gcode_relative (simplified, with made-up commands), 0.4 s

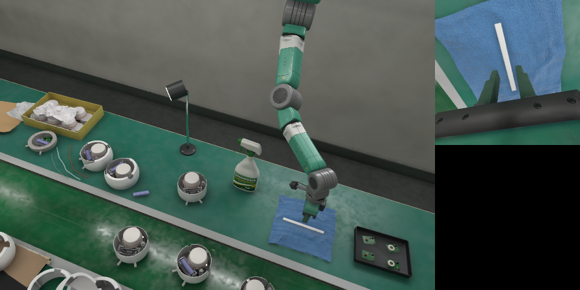R 539 258 71, -1 0 -100, -100 0 1, 30. Base. Camera 1326 122 1140, -67 -21 -71, -35 93 6

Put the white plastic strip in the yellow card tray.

G91 G1 X-0.1 Y-0.1 Z-31.5
